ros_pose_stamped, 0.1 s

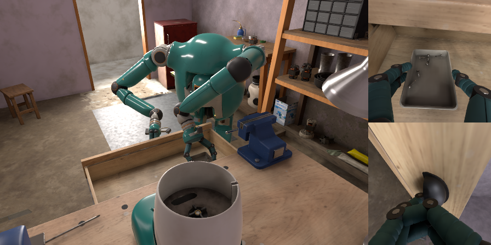R 435 -167 34, 91 29 -30, 28 9 96, 0, tips 0 4 137, 12 -31 60, -12 -31 60. L 516 97 83, 50 54 -68, 74 -68 0, 81, tips 0 52 145, 12 -43 147, -12 -50 147. Camera 1330 284 737, -83 -27 -49, -30 95 -3
right_pose: {position: {x: 0.4351, y: -0.1668, z: 0.0340}, orientation: {x: 0.477, y: 0.648, z: 0.479, w: 0.350}}
right_gripper: {position: 0.0000}
right_thumb: {thumb_x: 0.0000, thumb_y: 0.0040, thumb_z: 0.1370}
right_index: {index_x: 0.0115, index_y: -0.0314, index_z: 0.0603}
right_middle: {middle_x: -0.0115, middle_y: -0.0314, middle_z: 0.0596}
left_pose: {position: {x: 0.5157, y: 0.0975, z: 0.0828}, orientation: {x: -0.838, y: -0.369, z: -0.368, w: 0.160}}
left_gripper: {position: 0.0815}
left_thumb: {thumb_x: 0.0000, thumb_y: 0.0522, thumb_z: 0.1452}
left_index: {index_x: 0.0115, index_y: -0.0431, index_z: 0.1466}
left_middle: {middle_x: -0.0115, middle_y: -0.0497, middle_z: 0.1466}

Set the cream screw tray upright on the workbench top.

right_pose: {position: {x: 0.4340, y: -0.1676, z: 0.0349}, orientation: {x: 0.477, y: 0.649, z: 0.479, w: 0.350}}
right_thumb: {thumb_x: 0.0000, thumb_y: 0.0124, thumb_z: 0.1324}
right_index: {index_x: 0.0115, index_y: -0.0044, index_z: 0.0283}
right_middle: {middle_x: -0.0115, middle_y: -0.0014, middle_z: 0.0256}
left_pose: {position: {x: 0.5206, y: 0.0909, z: 0.1259}, orientation: {x: -0.839, y: -0.361, z: -0.374, w: 0.159}}
left_gripper: {position: 0.0670}
left_thumb: {thumb_x: 0.0000, thumb_y: 0.0398, thumb_z: 0.1453}
left_index: {index_x: 0.0115, index_y: -0.0407, index_z: 0.1467}
left_middle: {middle_x: -0.0115, middle_y: -0.0354, middle_z: 0.1464}
